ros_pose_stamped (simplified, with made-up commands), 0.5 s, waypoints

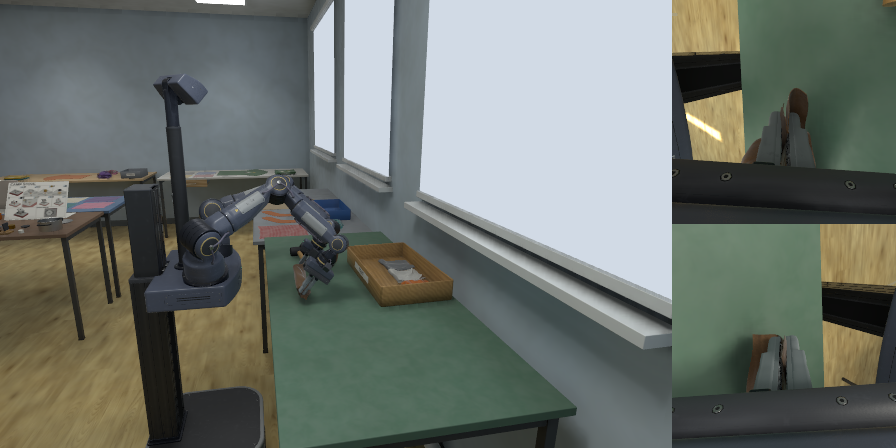R 411 -168 65, -61 3 -79, -79 4 61, 4. L 423 72 65, -61 3 -79, 79 -4 -61, 4. Base. Camera 260 -1587 688, 19 95 -25, 98 -19 0
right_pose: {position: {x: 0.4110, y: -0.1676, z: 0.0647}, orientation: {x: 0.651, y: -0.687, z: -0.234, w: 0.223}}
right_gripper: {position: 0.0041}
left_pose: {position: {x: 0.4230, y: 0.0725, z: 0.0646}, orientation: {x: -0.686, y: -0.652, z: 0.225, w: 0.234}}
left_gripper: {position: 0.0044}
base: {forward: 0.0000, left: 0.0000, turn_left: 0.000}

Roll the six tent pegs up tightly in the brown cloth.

right_pose: {position: {x: 0.3976, y: -0.1675, z: 0.0663}, orientation: {x: 0.631, y: -0.666, z: -0.288, w: 0.275}}
right_gripper: {position: 0.0000}
left_pose: {position: {x: 0.4099, y: 0.0729, z: 0.0664}, orientation: {x: -0.665, y: -0.632, z: 0.276, w: 0.288}}
left_gripper: {position: 0.0000}
